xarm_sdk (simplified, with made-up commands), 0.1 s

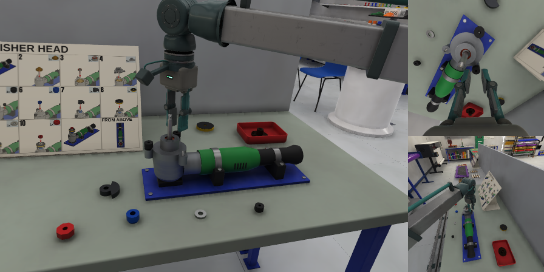R 739 -602 140, 0 0 -100, 60 -80 0, 23. Base. Camera 846 -4 403, -25 -86 -44, -97 25 7
arm.set_servo_cartesian([739.2, -602.3, 140.1, -180.0, -0.1, 37.0])
arm.set_gripper_position(204)
base.move(0.0, 0.0, 0.0)

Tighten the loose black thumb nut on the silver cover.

arm.set_servo_cartesian([739.2, -602.3, 128.5, -180.0, -0.1, 76.0])
base.move(-0.2, 0.0, 0.0)
